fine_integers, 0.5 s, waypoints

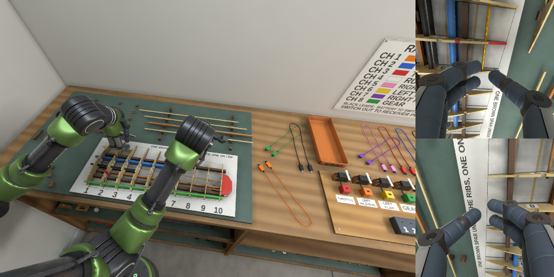R 581 -340 92, 12 3 -99, -97 -21 -12, 9, tips 0 -13 146, 12 12 146, -12 12 146. L 523 -68 92, 5 1 -100, 98 21 5, 9, tips 0 13 146, 12 -12 147, -12 -12 147. Base. Camera 226 -468 650, 59 17 -79, 33 -94 4
58082,-34030,9180,-23678,19151,-1144,850,0,-1329,14575,1152,1217,14646,-1152,1245,14647,52310,-6849,9236,19546,24147,613,860,0,1340,14567,1151,-1236,14696,-1152,-1224,14666,0,0,0

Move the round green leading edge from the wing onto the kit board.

42243,-28510,8547,-22516,17994,-2677,816,0,-1259,14567,1152,1252,14643,-1152,1257,14644,36632,-4026,8675,18856,23722,2143,882,0,1347,14564,1151,-1250,14694,-1152,-1257,14680,5,4,1
